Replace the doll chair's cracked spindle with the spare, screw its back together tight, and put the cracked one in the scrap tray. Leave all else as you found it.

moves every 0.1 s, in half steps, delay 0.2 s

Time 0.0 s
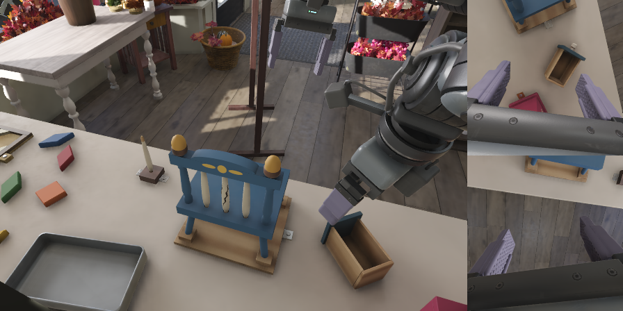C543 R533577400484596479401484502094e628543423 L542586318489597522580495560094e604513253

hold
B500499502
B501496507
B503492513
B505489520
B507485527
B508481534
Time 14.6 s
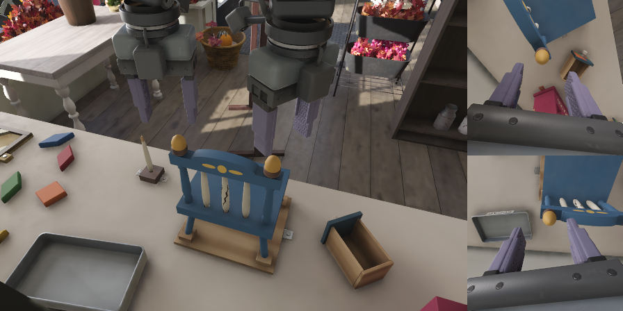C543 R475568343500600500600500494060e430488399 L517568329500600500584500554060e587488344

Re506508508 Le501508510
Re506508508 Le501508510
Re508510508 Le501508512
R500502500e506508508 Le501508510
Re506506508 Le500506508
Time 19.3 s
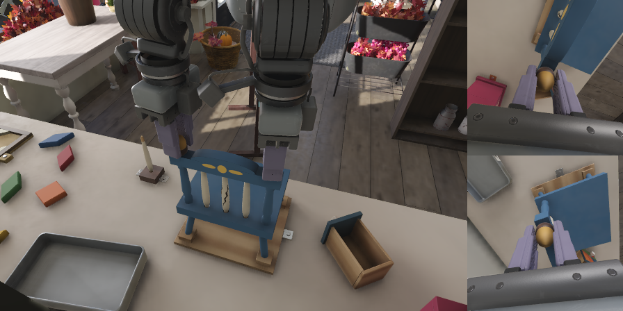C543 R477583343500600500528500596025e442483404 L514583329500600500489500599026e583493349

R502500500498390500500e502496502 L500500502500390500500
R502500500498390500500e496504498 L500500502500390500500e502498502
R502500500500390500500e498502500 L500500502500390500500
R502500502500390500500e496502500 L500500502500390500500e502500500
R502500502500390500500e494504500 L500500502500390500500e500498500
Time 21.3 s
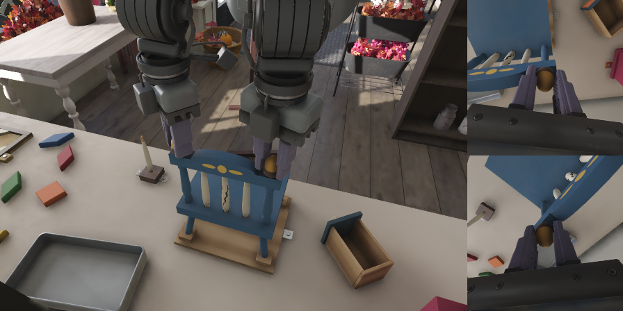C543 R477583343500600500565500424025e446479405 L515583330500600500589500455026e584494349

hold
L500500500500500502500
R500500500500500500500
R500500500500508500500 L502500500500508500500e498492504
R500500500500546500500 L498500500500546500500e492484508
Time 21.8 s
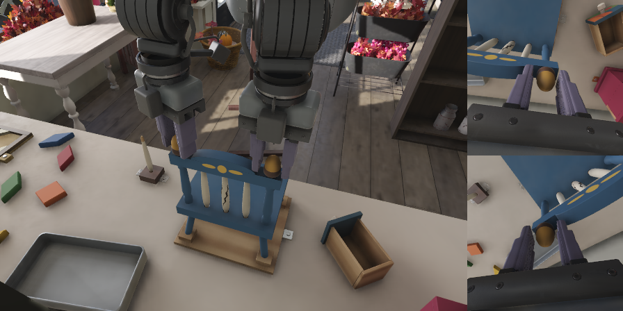C543 R477583343500600500573500431034e446479405 L515583330499600500593501464034e584494349

R498500500500588500500 L498500500500588500500
R500500500500606500500 L500500500500606500500
R500500500500608500500 L502500500500608500500e491474515
R500500500500610500500 L500498500500610500500
R500500500500610500500 L500500500500610500500
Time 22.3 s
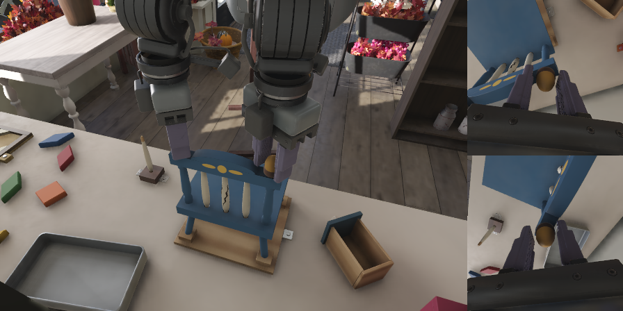C543 R477583343500600500506500400034e441484404 L514583330500600500544500410034e582489352

R500500500500610500500 L500500500498610500500e489474517
R502500500500610500500 L500500500498610500500
R500500500500610500500 L500500500500610500500e494488508
R500500500500610500500 L500500500500610500500
R500500498500610500500e498510496 L500500500500610500500e500500500
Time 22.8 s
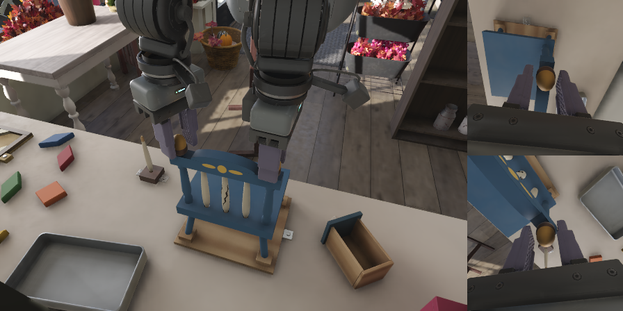C543 R477583343500600500417500445034e437491402 L514583330500600500444500417034e580483355

R500500500500608500500e502500500 L500500500500610500500e504506496
R500500500500608500500e502498500 L500500500500610500500
R500500500500610500500e500500500 L500500500500610500500e502500500
R500500500500610500500e502498500 L500500500500610500500e504504496
R500500500500610500500e500500500 L502500498500610500500e504504498
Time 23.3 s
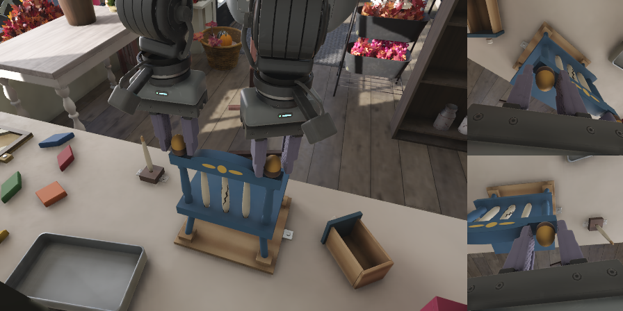C543 R477583343500600500410500544034e436493401 L514583330500600500400500507034e580482356

R500500500500610500500e500498500 L500500500500610500500e502502500
R500500500500610500500e500502500 L500500500500610500500
R502500500500610500500e500498500 L500500500500610500500e500496502
R500500500500610500500e500500500 L500500500500610500500e502500498
R500500500500610500500e500498500 L500500500500608502500e504504498
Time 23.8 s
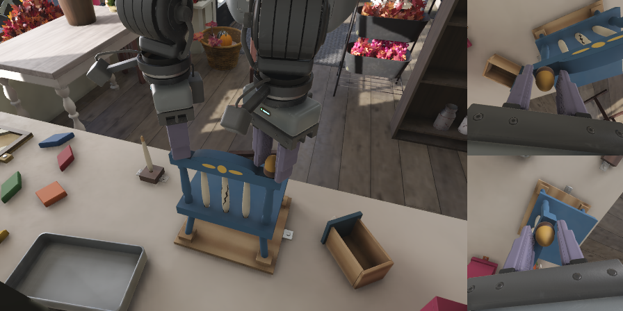C543 R477583343500600500492500600034e436493401 L514583330500600500455500589034e579482356

R500500500500610498500e498502500 L500500500500610500500e502500500
R500500500500610500500e500500500 L500500500500610500500e500500500
R500500500500610500500e500500500 L498500500500610500500e502502500
R500500500500610500500e500498502 L500500500500610500500
R500500500500610500500e500500500 L500500500500610500500e495486510
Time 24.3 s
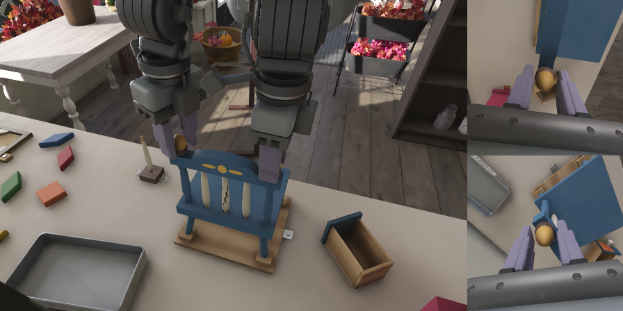C543 R477583342500600500582500557034e436493401 L514583330500600500554500584034e580483356

R500500500500610500500 L500498500500610500500
R500500500500602498500 L500500500500602500500
R500500500500564498500e494510498 L500500500500564500500
R500500500500522500500
hold
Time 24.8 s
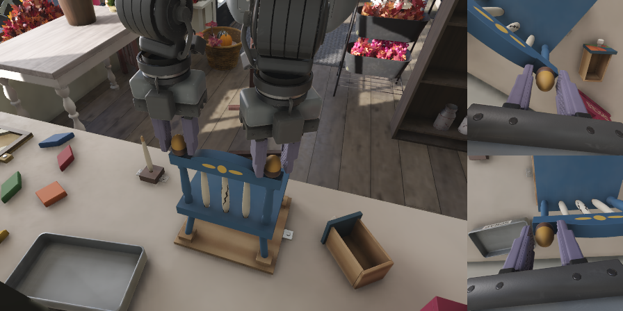C543 R477583343500600500596500471034e435495401 L514583330500600500599500510034e577478359

R500500500500500500465 L502500500500500500465
L500500500
hold
hold
hold
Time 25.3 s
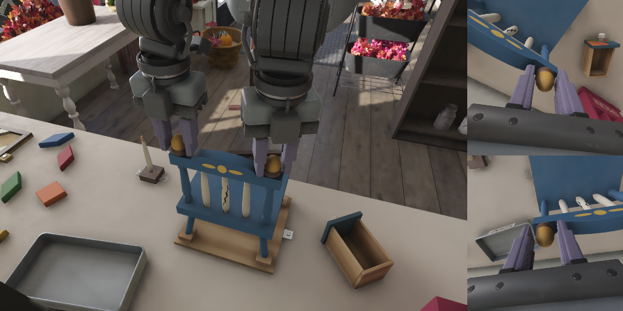C543 R477583343500600500595500470034e435495401 L514583330500600500600500509026e577478359

hold
hold
hold
R500500500500454500500 L500500500500454500500
R502500500500408500500 L500500500500408500500
R502500500500390500500e512476505 L500500500500390500500
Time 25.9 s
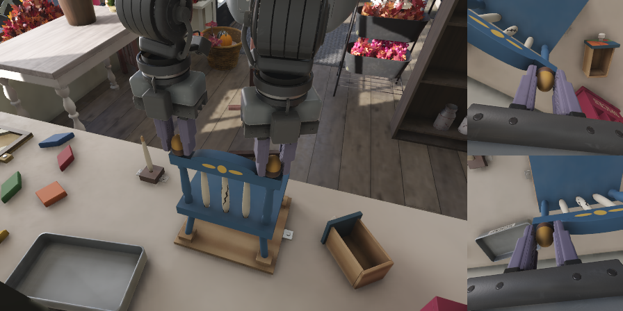C543 R477583343500600500599500483026e435494401 L514583330500600500598500522025e578479358

R502500500500390500500 L500500500500390500500
R502500500500390500500 L500500500500390500500
R502500500500390500500e516474507 L500500500500390500500
R502500500500390500500 L500500500500390500500
R502500500500390500500e521472509 L500500500500390500500
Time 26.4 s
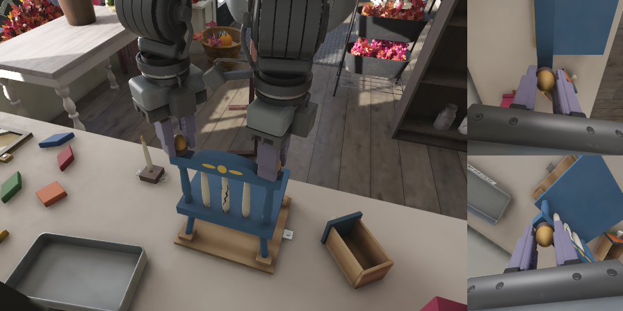C543 R477583343500600500565500576026e439488402 L514583330500600500530500595025e581486353

R502500500500390500500 L500500500500390500500e509520487
R502500500500390500500 L500500500500390500500
R502500500500390500500e508490504 L500500502500390500500
R502500500500390500500e498502500 L500500502500390500500e504506498
R502500500500390500500 L500500502500390500500e502500500
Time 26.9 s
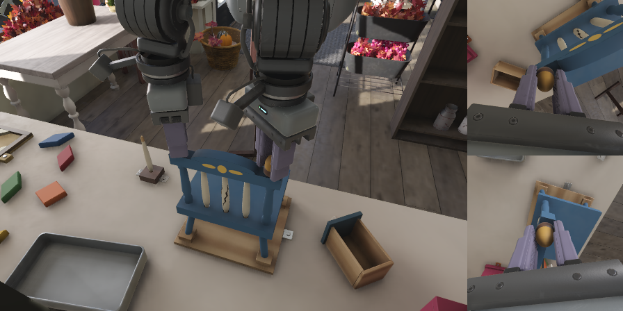C543 R477583342500600500467500594026e443482404 L514583329500600500433500574025e583493349

R502500500500390500500e500500500 L500500502500390500500e500494502
R502500500500390500500e496504500 L500500502500390500500e502498500
R502500502500390500500e498502500 L500500502500392500500e500496502
R502500502500390500500e500500500 L500500502500390500500e502500500
R502500502500390500500e502498502 L500500502500390500500e500500500
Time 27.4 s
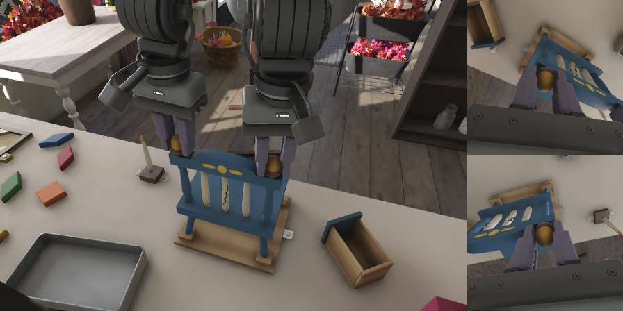C543 R477583342500600500402500519026e443482404 L515583329500600500402500480025e583492350

R502500502500390500500e500500500 L500500502500390500500e500502500
R502500502500390500500e496504498 L498500502500390500500e500498500
R502500502500390500500e500500500 L498500502500390500500e500498500
R502500502500390500500e500502500 L498500502500390500500e500498502
R500500502500390500500e502500500 L498500502500390500500e500500500
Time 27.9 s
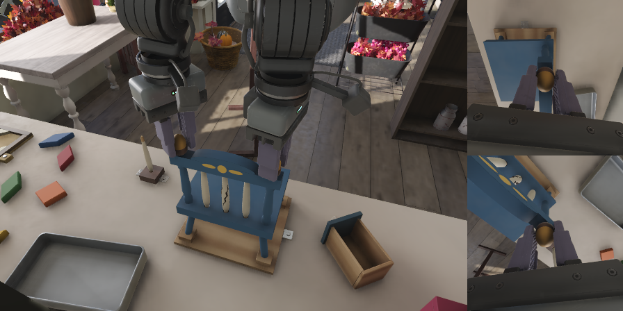C543 R477582342500600500434500425026e443482404 L515582329500600500468500405025e583492350

R500500502500390500500e500500500 L498500500500390500500e500498500
R500500500500390500500e500502498 L498500500500390500500e500498500
R500500500500390500500e502498500 L498500500500390500500
R500500500500390500500 L498500500500390500500e502508496
R500500500500398500510 L498500500500398500510e502500500
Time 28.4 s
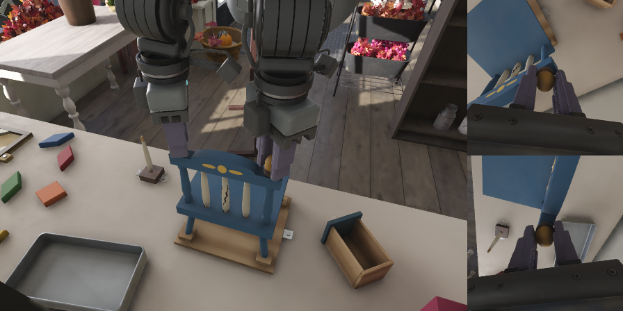C543 R477582342500600500532500405026e443482404 L515582330500600500565500424025e583493349

R500500500500436500508 L498500500500436500509
hold
hold
hold
L500500500
